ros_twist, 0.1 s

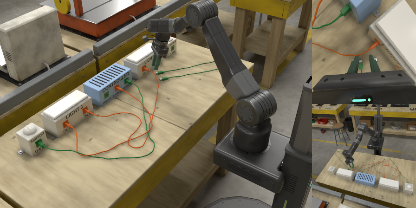R 697 -184 947, 15 21 -97, 81 -58 0, 30. Base. Camera -345 1157 1987, 49 -63 -61, -80 -60 -2

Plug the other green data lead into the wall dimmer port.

twist: {linear: {x: 0.000, y: 0.000, z: 0.000}, angular: {x: 0.00, y: 0.00, z: 0.00}}
gripper: {position: 0.030}
cmd_vel: {linear: {x: -0.006, y: -0.193}, angular: {z: 0.00}}
